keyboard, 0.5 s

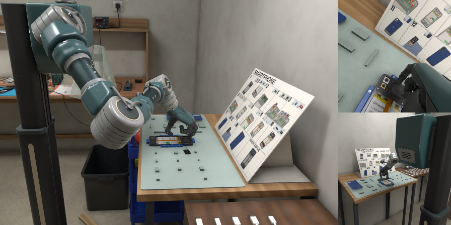R 53 429 944, -9 99 10, 99 8 11, 38, tips 15 10 114, 15 84 115, 6 44 74, -9 40 66, -22 40 59. Base. Camera 1306, 1 33 94, 100 -2 0

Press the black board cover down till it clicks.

> a9 r1 i1 j2
